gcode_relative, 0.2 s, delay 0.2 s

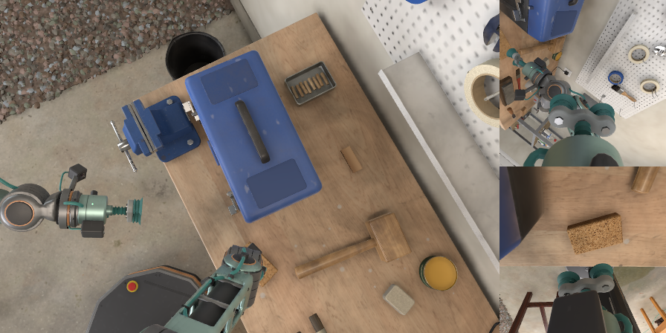R 459 -247 119, -1 -1 -100, -46 -89 2, 40. L 502 -38 389, 26 -93 -26, 38 -15 91, 40. Camera 519 -229 1124, 16 4 -99, 30 -95 2

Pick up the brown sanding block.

T1 G91 G1 X4.2 Y0.3 Z-17.8
T2 G91 G1 X4.4 Y-9.2 Z-18.3 A-3.3 B-10.3 C-10.0 S40.0
